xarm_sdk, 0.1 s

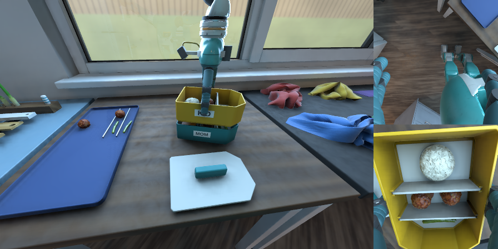R 365 -347 115, -1 2 -100, 55 -84 -2, 121, tips 0 -69 146, 12 69 147, -12 69 147. L 298 239 424, 0 0 -100, 0 -100 0, 126, tips 0 75 145, 12 -74 147, -12 -74 147. Base. Head -46 36. Camera 169 -63 267, 57 -58 -58, -72 -70 0
right.set_servo_cartesian([365.3, -347.5, 115.3, -178.8, 0.0, 33.1])
right.set_gripper_position(815)
right.move_thumb(0.0, -68.8, 146.1)
right.move_index(11.5, 69.3, 146.9)
right.move_middle(-11.5, 69.2, 146.9)
left.set_servo_cartesian([298.2, 238.8, 424.4, -179.9, -0.1, 0.0])
left.set_gripper_position(850)
left.move_thumb(0.0, 75.1, 145.4)
left.move_index(11.5, -74.1, 146.5)
left.move_middle(-11.5, -74.1, 146.5)
base.move(0.0, 0.0, 0.0)
head.move(-45.8, 35.6)

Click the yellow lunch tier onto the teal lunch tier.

right.set_servo_cartesian([368.1, -348.8, 111.5, -179.3, 0.4, 33.1])
right.set_gripper_position(718)
right.move_thumb(0.0, -48.6, 150.4)
right.move_index(11.5, 53.0, 150.9)
right.move_middle(-11.5, 52.1, 151.0)
left.set_servo_cartesian([298.2, 239.0, 424.3, -179.9, -0.1, 0.0])
base.move(0.0, 0.1, 0.0)
